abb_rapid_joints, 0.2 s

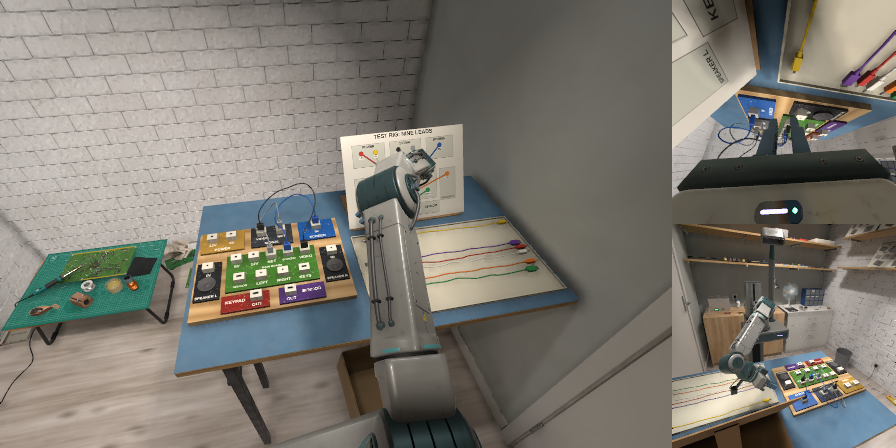R joints 11 69 -37 56 70 96 30, 677 -149 908, 4 69 -72, -98 -11 -15, 17. Torso joints 532. Base. Head -16 43. Camera 3 127 1550, 70 -20 -68, -28 -96 0
MoveAbsJ [10.5,69.2,-37.3,56.2,70.3,96.4,30.4], vmax, fine, tool0;
g_MoveTo 16.9;
Set_torso [532.5];
Set_base [0.0,0.0,0.0];
Set_head [-16.1,42.8];

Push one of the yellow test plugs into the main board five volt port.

MoveAbsJ [16.5,73.8,-34.9,49.8,72.6,100.3,37.6], vmax, fine, tool0;
Set_base [-0.1,0.0,0.0];
